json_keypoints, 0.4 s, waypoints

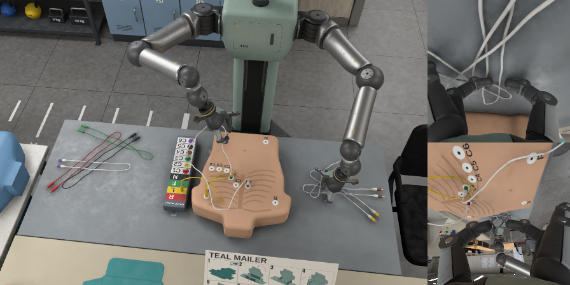R 547 -73 234, 5 51 -86, -99 12 1, 22, tips 0 -21 129, 23 99 132, 0 19 131, -23 103 129. L 623 331 2, -4 -25 -97, 100 8 -6, 18, tips 0 19 128, 23 -103 129, 0 -17 131, -23 -103 129. Base. Camera 1559 21 1571, -59 -9 -81, -13 99 -2
{"right": {"points": [541.0, -134.7, 337.5, 567.7, -75.9, 234.2, 526.0, -71.1, 234.7], "thumb": [0.0, -20.6, 128.9], "index": [23.0, 99.2, 132.2], "middle": [0.0, 19.1, 130.7], "ring": [-23.0, 102.9, 129.0]}, "left": {"points": [627.4, 361.4, 117.9, 642.0, 333.0, 0.7, 604.1, 330.0, 2.8], "thumb": [0.0, 18.7, 128.5], "index": [23.0, -102.7, 128.8], "middle": [0.0, -17.0, 130.6], "ring": [-23.0, -102.8, 128.8]}, "base": [0.0, 0.0, 0.000]}

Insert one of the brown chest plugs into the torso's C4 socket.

{"right": {"points": [540.7, -134.7, 337.5, 567.5, -75.9, 234.3, 525.6, -71.0, 234.8], "thumb": [0.0, -20.9, 129.0], "index": [23.0, 102.6, 128.9], "middle": [0.0, 19.7, 130.6], "ring": [-23.0, 102.6, 128.6]}, "left": {"points": [626.6, 360.7, 113.6, 636.7, 332.1, -3.4, 608.1, 329.8, -1.8], "thumb": [0.0, 14.4, 129.1], "index": [23.0, -102.9, 128.7], "middle": [0.0, -12.1, 130.6], "ring": [-23.0, -102.9, 129.4]}, "base": [0.2, 0.0, 0.000]}
